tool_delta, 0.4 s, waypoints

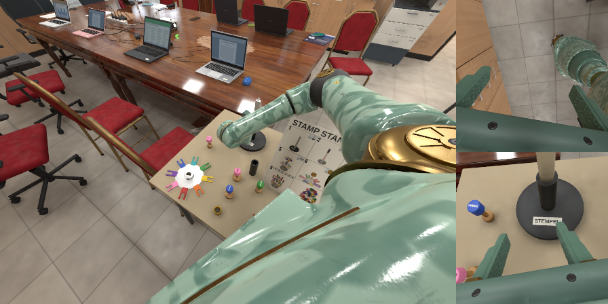R 59 536 498, 24 73 64, 94 0 -35, 65. L -476 111 -275, 0 100 0, 80 0 60, 110. Base. Head -37 53. Camera 1424, 0 79 61, 100 0 0

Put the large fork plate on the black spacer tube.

R401417439498491503500 L500500500 B500500500
